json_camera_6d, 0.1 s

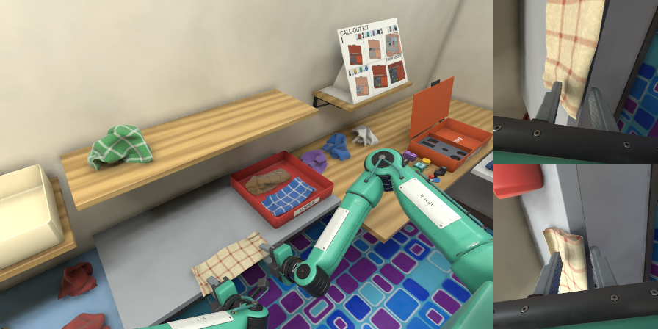R 60 284 876, -51 -4 86, 30 93 22, 37. L -95 355 789, -51 -2 86, 31 93 20, 37. Base. Camera 1605, -1 -79 -61
{"right": {"position": [0.060, 0.284, 0.876], "rotation": [0.806, -0.366, 0.464, 0.295, 0.930, 0.220], "gripper": 0.037}, "left": {"position": [-0.095, 0.355, 0.789], "rotation": [0.802, -0.366, 0.472, 0.306, 0.931, 0.201], "gripper": 0.037}, "base": [0.000, 0.000, 0.000]}

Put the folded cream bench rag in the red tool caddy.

{"right": {"position": [0.055, 0.281, 0.881], "rotation": [0.806, -0.366, 0.465, 0.295, 0.930, 0.220], "gripper": 0.037}, "left": {"position": [-0.099, 0.353, 0.794], "rotation": [0.803, -0.366, 0.471, 0.306, 0.930, 0.202], "gripper": 0.037}, "base": [0.000, 0.000, 0.000]}
